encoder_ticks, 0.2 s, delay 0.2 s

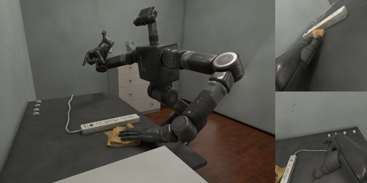R joints 77 40 -41 135 -123 90 -69, 450 -54 1024, 16 74 -65, 96 -27 -7, 72, tips 15 -12 123, 15 106 124, 6 43 74, -10 40 66, -21 39 60. L joints 96 91 -126 90 -6 45 62, 385 428 704, 22 -31 -92, -54 75 -38, 29, tips 56 -104 75, 27 -144 97, 4 -153 102, -18 -145 97, -40 -123 85. Torso joints 182. Camera 676 953 1118, -45 -85 -26, -89 46 0
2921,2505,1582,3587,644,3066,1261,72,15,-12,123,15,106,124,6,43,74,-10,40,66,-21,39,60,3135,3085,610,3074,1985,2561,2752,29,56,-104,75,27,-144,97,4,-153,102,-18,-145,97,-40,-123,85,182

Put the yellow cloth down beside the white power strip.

2922,2504,1582,3587,644,3067,1262,72,15,-12,123,15,106,124,6,43,75,-10,40,66,-21,39,60,3102,3186,625,3168,1914,2550,2750,14,55,-104,74,28,-142,99,8,-145,111,-17,-143,100,-40,-123,85,182
